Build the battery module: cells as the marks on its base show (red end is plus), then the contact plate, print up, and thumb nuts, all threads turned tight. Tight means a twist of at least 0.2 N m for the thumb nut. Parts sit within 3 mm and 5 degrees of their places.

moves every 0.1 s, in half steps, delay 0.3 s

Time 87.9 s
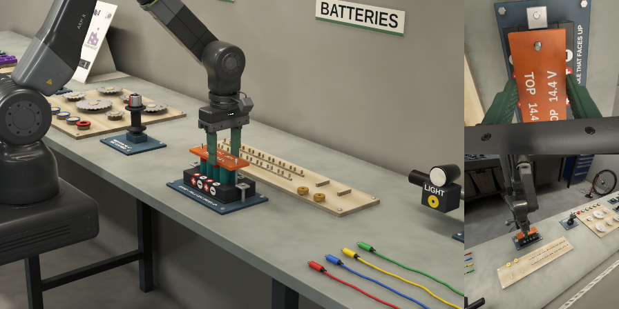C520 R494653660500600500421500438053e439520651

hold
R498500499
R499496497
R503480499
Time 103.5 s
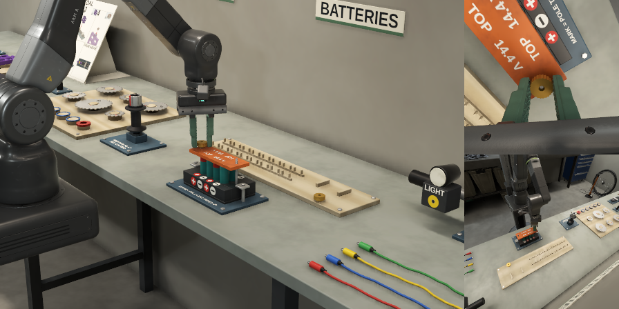C520 R481649677500600501400500494025e428517656

R499498497500608500500
R499498497500610500500
R499498497500610500500
R499498497500608500500
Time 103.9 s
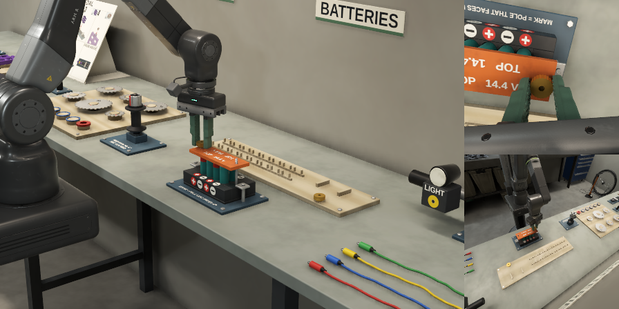C520 R481649677500600500428500569025e428517657

R499500497501608498500
R499500497501608498500
R499500497500608500500
R499500497502608501500
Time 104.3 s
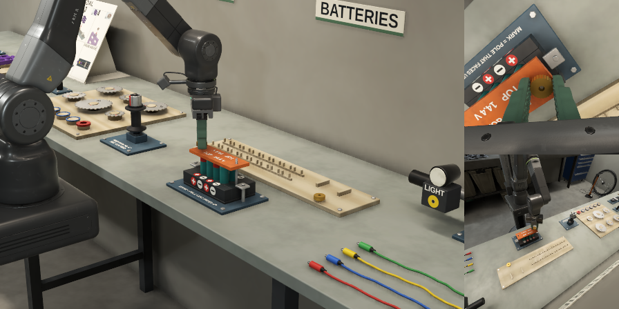C520 R481649677501600500512500599025e428517657

R499500497502608501500
R499500497500610500500
R499500497501610498500
R499500497501608498500
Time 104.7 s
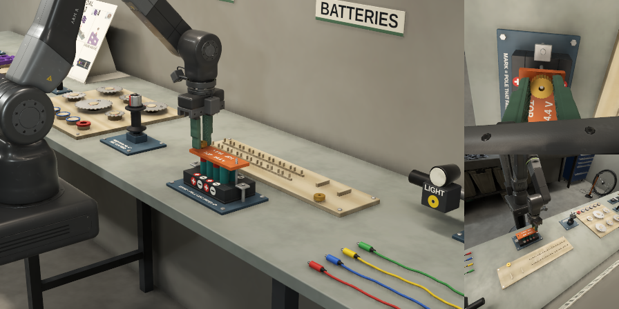C520 R481649677500600500575500567025e428517657

R499500497500608500500
R499500497500604500500
R499500497500586500500
R499500497500562500510
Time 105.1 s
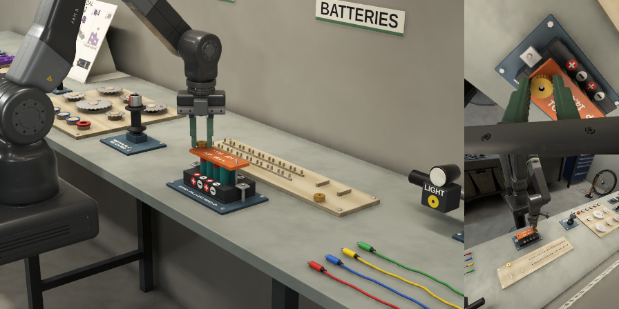C520 R481649677500600500599500490025e428517657

R499500497500532500508
R499500497500510500500
hold
R498498499
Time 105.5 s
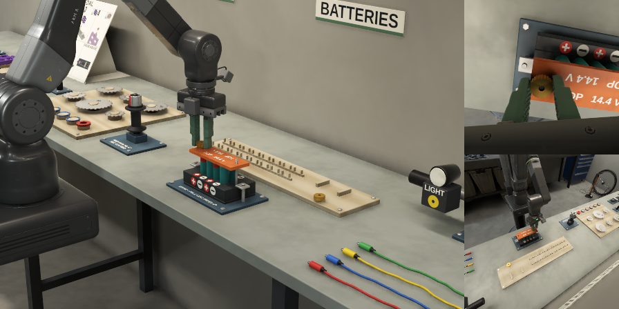C520 R481650677500600500578500437025e428517657

hold
hold
hold
hold
hold
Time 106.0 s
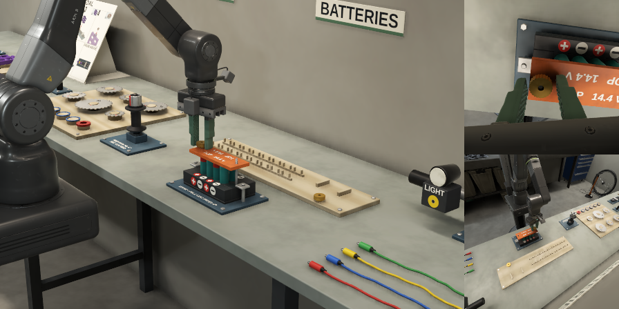C520 R481650677500600500577500436033e428517657

R498498499500470500500
R498498499500438500500
R498500499500414500500
R498500499500398500500
R498498499500392500500
R498498499500392500500
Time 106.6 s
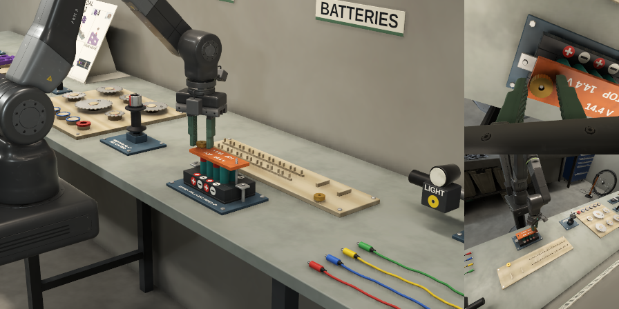C520 R481649677500600500593500463033e428517657

R498500499500392500500
R498500499500392500500
R498498499500392500500
R498498499500392500500
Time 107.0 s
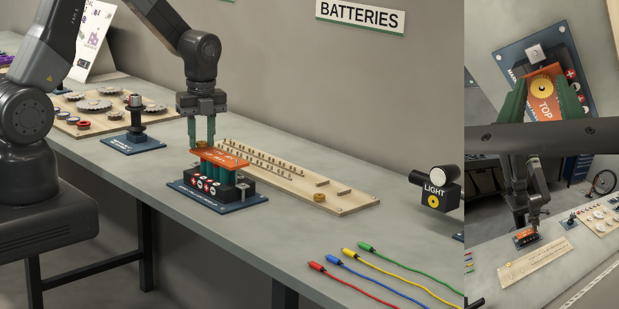C520 R481650677500600500591500542033e428517657

R498498499500392500500
R499500497500392500500
R499500497500392500500
R498498499500390500500
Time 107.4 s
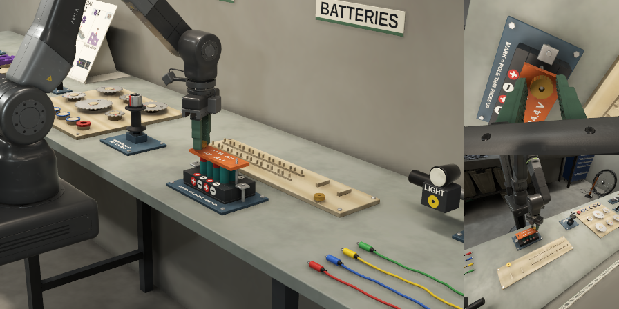C520 R481650677500600500530500595033e428517657

R500498500500390500500
R500498500498392499500
R498500499498392499500
R496500499500392500500
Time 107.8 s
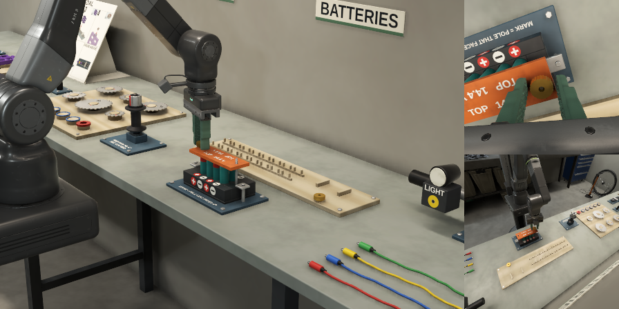C520 R481649677500600501450499587033e428517657

R499498497500392500500
R499498497500392500500
R498498499500392500500
R498500499500392500500
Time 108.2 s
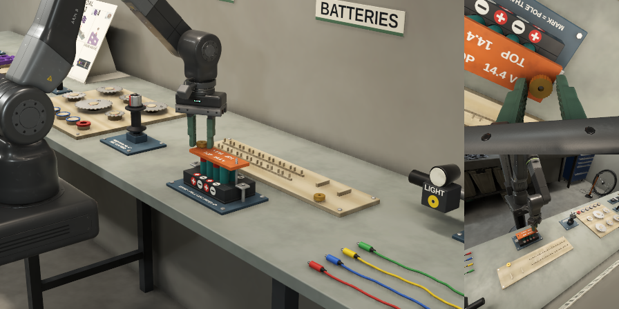C520 R481650677500600500402500522033e428517657

R498500499500390500500
R498498499500390500500
R498498499500392500500
R498498499500392500500
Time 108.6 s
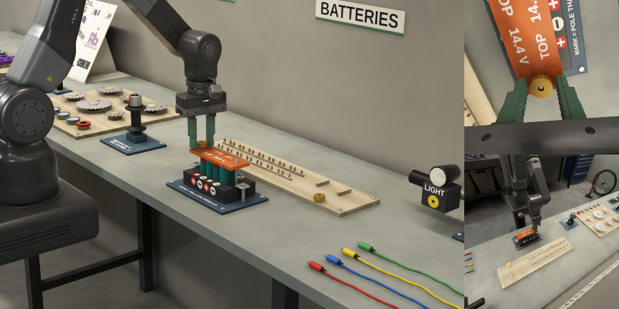C520 R481650677500600500418500443033e428517657

R498500499500392500500
R499500497501396498500
R499498497501414498500
R500498500500438500477
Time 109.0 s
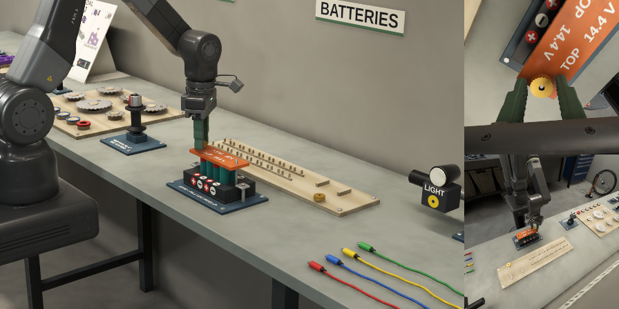C520 R481650677500600500487500401033e428517657

R500498500500468500500
R498500499500490500500
hold
hold
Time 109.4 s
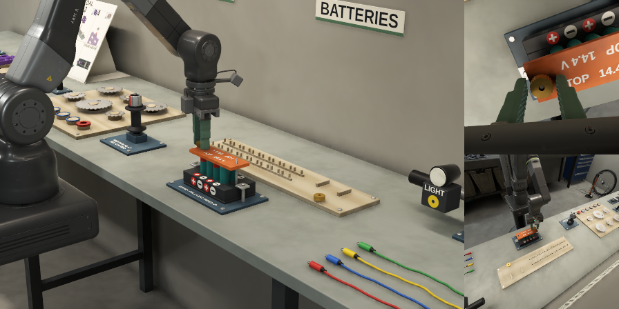C520 R481650677501600500543500410025e428517657

hold
R498498499500532500500
R498498499500564500500
R498498499500586500500
R498498499500600500500
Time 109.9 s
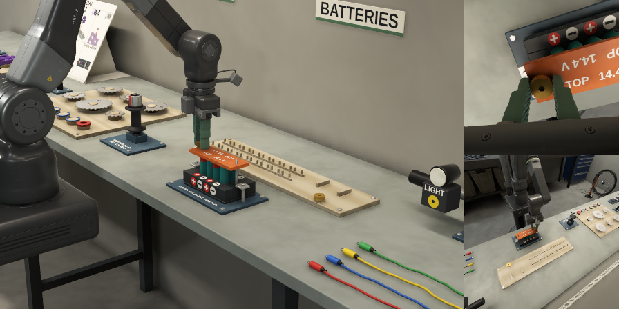C520 R481650677501600500535500406025e428517657

R498498499500606500500
R498498499502608501500
R498498499502610501500
R498498499501610498500
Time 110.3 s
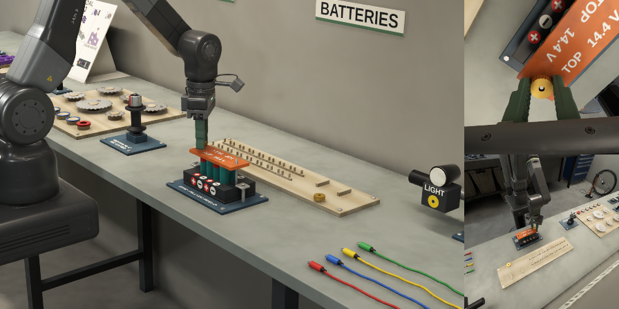C520 R481650677500600500474500403025e428517657

R498498499501608498500
R498498499501608498500
R498500499503608499500
R498500499503608499500
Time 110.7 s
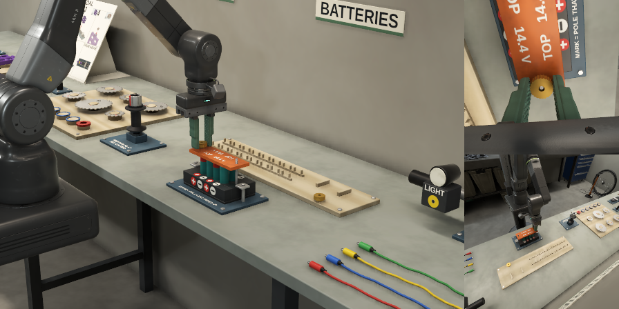C520 R481650677500600500411500454025e428517657

R498500499500610500500
R498500499500610500500
R498500499500608500500
R498500499500608500500
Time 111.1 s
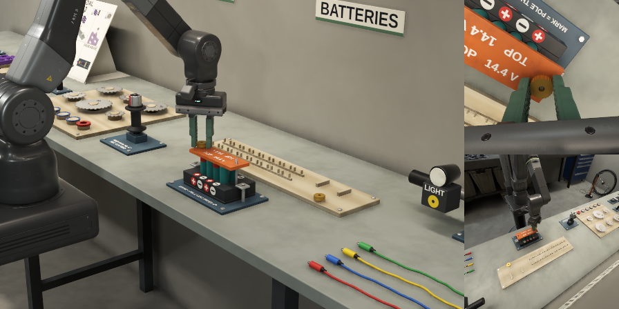C520 R481650677500600500410500544025e428517657

R498500499501608498500
R498500499501608498500
R498500499502608501500
R498500499502610501500
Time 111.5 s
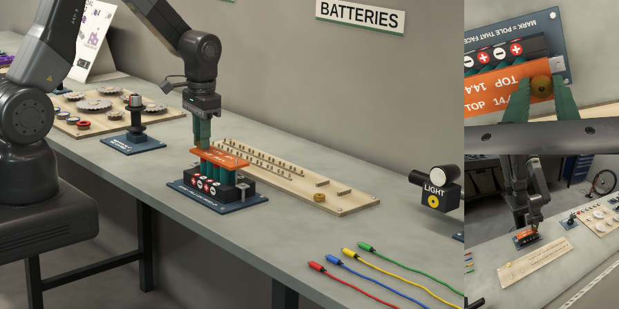C520 R481650677500600500461500592025e428517657

R498500499500610500500
R498500499501608498500
R498500499501608498500
R498500499503608499500
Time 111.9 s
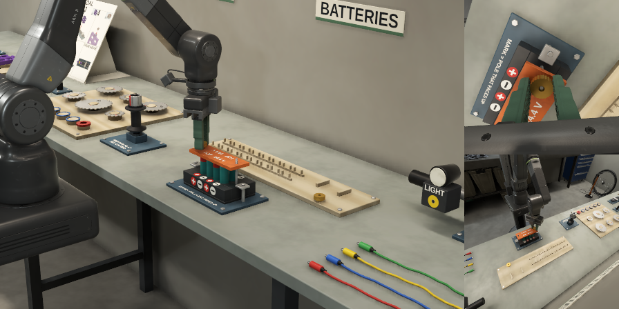C520 R481650677500600500542500591025e428517657

R498500499503608499500
R498500499503610499500
R498500499500610500500
R498500499500604500500
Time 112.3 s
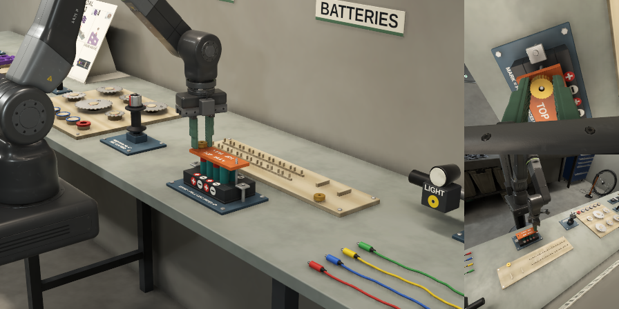C520 R481650677500600500595500531025e428517657

R498500499500584500500
R498500499500562500510
R498500499501534498508
hold
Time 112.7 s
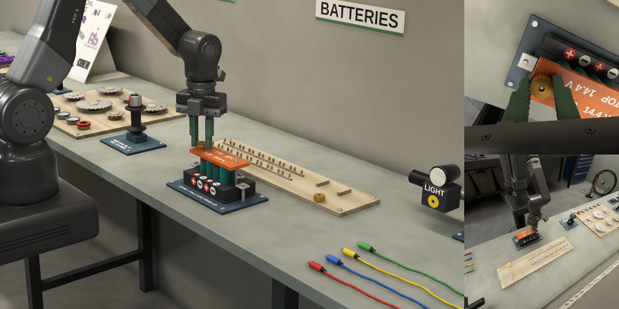C520 R481650677500600500589500454025e428517657

hold
R498498499500500500500
hold
hold
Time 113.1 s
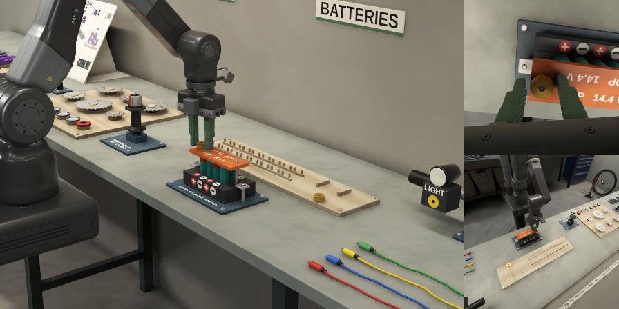C520 R481650677501600500577500436033e428517657

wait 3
R499500497500470500500
R499500497500436500500
R498498499500414500500
R498498499500400500500
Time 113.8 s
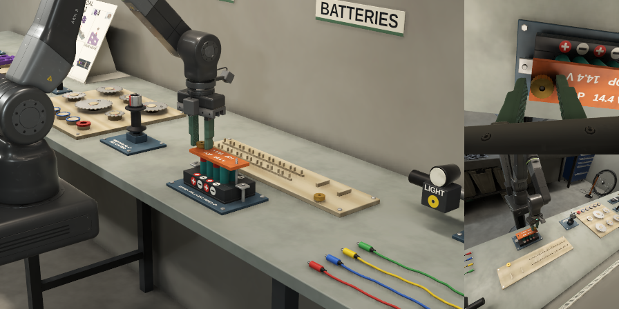C520 R481650677501600500579500438033e428517657

R498498499500392500500
R499498497500390500500
R499498497500392500500
R498500499498392499500
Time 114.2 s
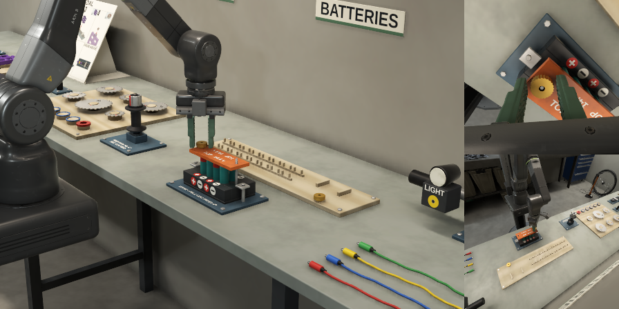C520 R481650677501600501600499502033e428517657

R498500499498392499500
R498498499500392500500
R500498500500390500500
R500498500500390500500
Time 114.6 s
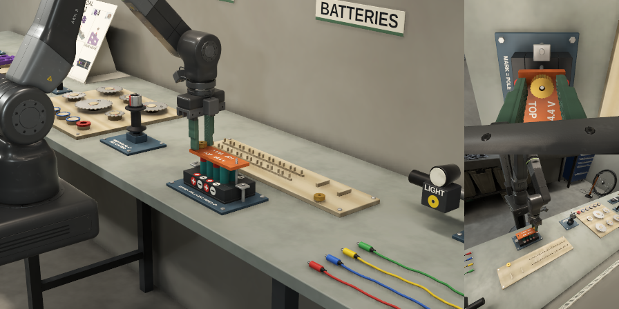C520 R481650677501600500566499575033e428517657

R498500499500392500500
R499500497500392500500
R499500497498392499500
R498498499498392499500
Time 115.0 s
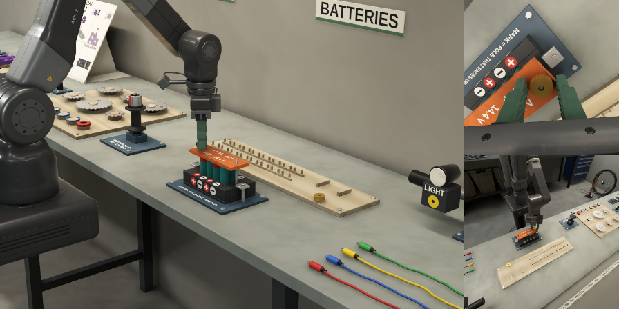C520 R481650677501600501489499599033e428517657

R498498499500392500500
R498498499500390500500
R498498499500390500500
R498500499500392500500
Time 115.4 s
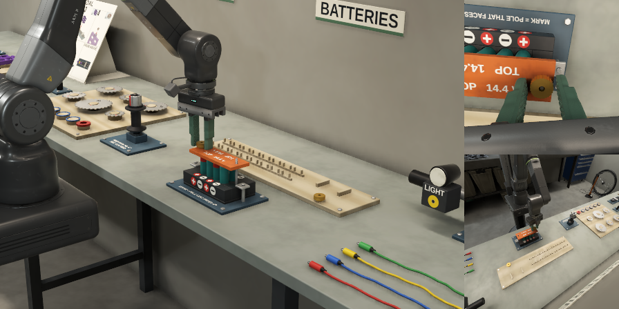C520 R481650677501600500419500559033e428517657

R499500497498392499500
R498498499498392499500
R498498499500392500500
R498498499500392500500
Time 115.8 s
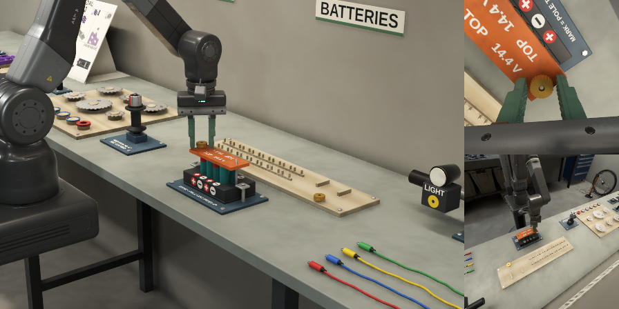C520 R481650677500600501402500480033e428517657

R499500497500392500500
R498500499500390500500
R498498499500390500500
R498498499500396500500
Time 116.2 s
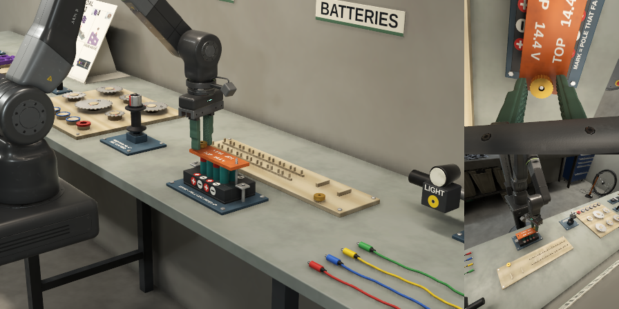C520 R481650677500600500457500410033e428517657

R498498499500416500500
R498500499500438500477
R499500497500466500500
hold
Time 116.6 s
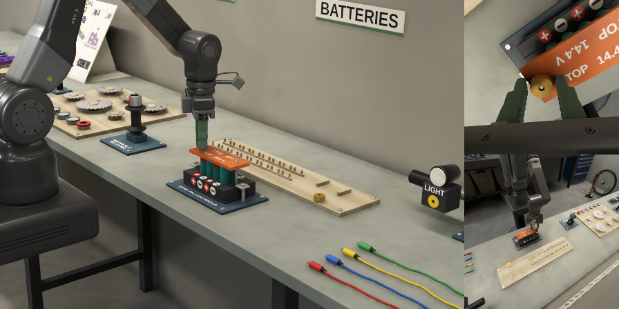C520 R481650677500600500524500403033e428517657

R498498499
hold
hold
hold
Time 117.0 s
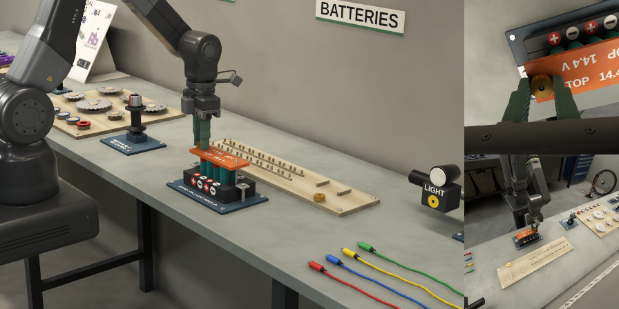C520 R481650677500600500545500411025e429517657

hold
R498498499501530498500
R498498499501564498500
R498498499500586500500
R499498497502600501500
R499498497502608501500
R499498497500608500500
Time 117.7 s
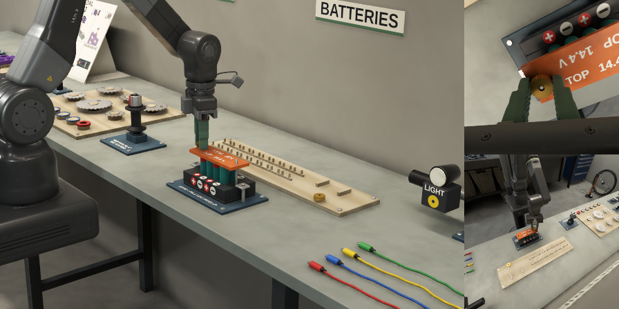C520 R481650677501600500522500402025e428517657

R499498497500608500500
R499498497500610500500
R499498497500610500500
R499498497500608500500
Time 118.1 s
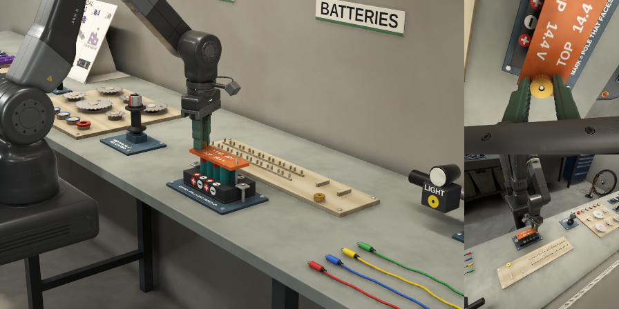C520 R481650677500600500446500416025e428517657

R499498497501608498500
R499498497501608498500
R499498497500608500500
R499498497500608500500
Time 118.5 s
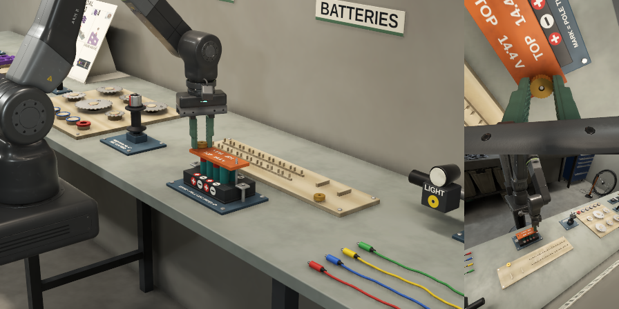C520 R481650677500600500402500483025e429517657

R499498497500610500500
R499498497500610500500
R499498497500608500500
R498498499501608498500
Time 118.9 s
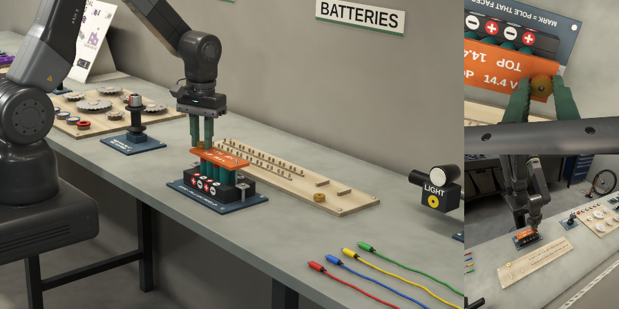C520 R481650677500600500427500569025e429517657

R498498499501608498500
R498498499502608501500
R498498499502610501500
R498498499501610498500
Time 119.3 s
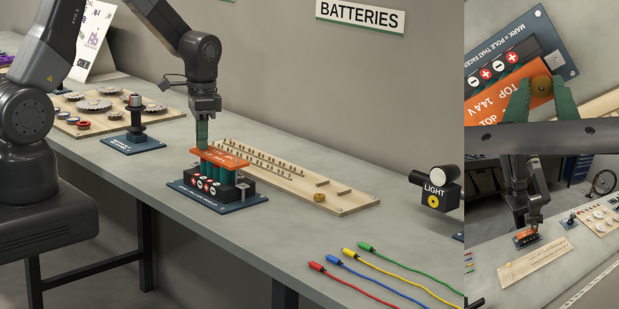C520 R481650677501600500491500600025e429517657

R498498499501608498500
R498500499503608499500
R498500499503608499500
R498500499501608498500
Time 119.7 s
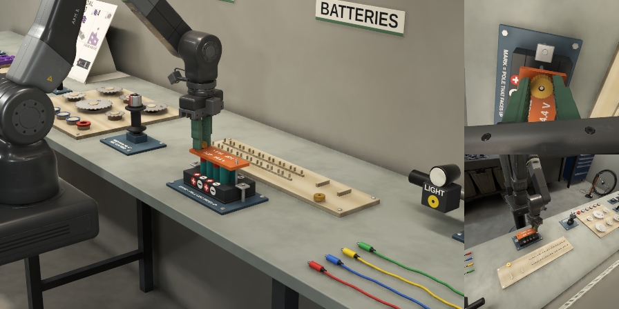C520 R481650677500600500575500566025e429517657

R498500499500610500500
R498500499500606500500
R498500499501586498500
R498500499501562498500
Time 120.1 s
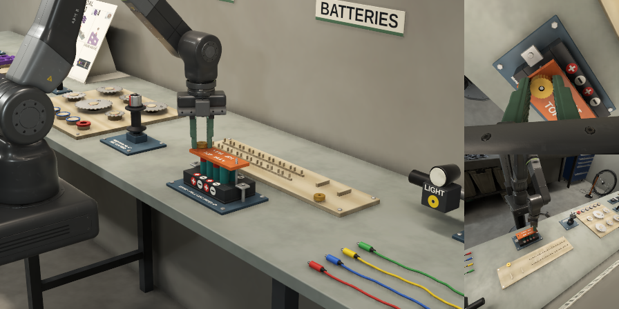C520 R481650677500600500600500501025e429517657

R498498499500532500500
R498498499500510500500
hold
hold
